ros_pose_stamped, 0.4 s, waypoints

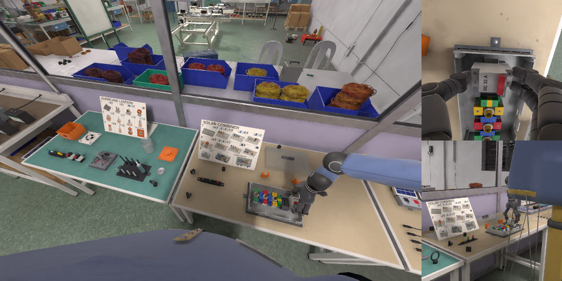R 482 -387 75, -6 -2 -100, -100 0 6, 69, tips 0 -46 176, 15 46 178, -15 46 178. Base. Camera 130 10 907, 62 16 -77, 24 -97 -1
pose: {position: {x: 0.4817, y: -0.3872, z: 0.0748}, orientation: {x: 0.707, y: -0.707, z: -0.013, w: 0.026}}
gripper: {position: 0.0693}
thumb: {thumb_x: 0.0000, thumb_y: -0.0461, thumb_z: 0.1761}
index: {index_x: 0.0152, index_y: 0.0457, index_z: 0.1782}
middle: {middle_x: -0.0152, middle_y: 0.0457, middle_z: 0.1778}
base: {forward: 0.0000, left: 0.0000, turn_left: 0.000}

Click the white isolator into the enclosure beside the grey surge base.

pose: {position: {x: 0.4812, y: -0.3870, z: 0.0535}, orientation: {x: 0.707, y: -0.707, z: -0.012, w: 0.025}}
gripper: {position: 0.0547}
thumb: {thumb_x: 0.0000, thumb_y: -0.0105, thumb_z: 0.1663}
index: {index_x: 0.0152, index_y: 0.0171, index_z: 0.1722}
middle: {middle_x: -0.0152, middle_y: 0.0161, middle_z: 0.1718}
base: {forward: 0.0000, left: -0.0001, turn_left: 0.000}
